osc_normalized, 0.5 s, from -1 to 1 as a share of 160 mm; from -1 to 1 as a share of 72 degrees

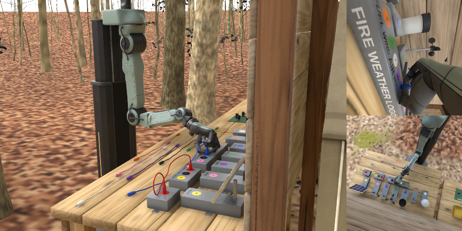R 637 -35 53, 46 -58 -67, 87 46 20, 0, tips 20 41 127, 25 69 130, 8 53 81, -14 49 72. Base. Camera 1702 -1325 625, -69 69 -23, 71 70 -2

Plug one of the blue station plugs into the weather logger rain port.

[-0.095, 0.155, 0.124, 0.084, 0.050, 0.000, 0.70, -0.004, -0.064, 0.013, -0.009, 0.073, 0.011, 0.000, 0.001, 0.027, 0.001, -0.002, 0.036, 0.000, 0.000, 0.000]
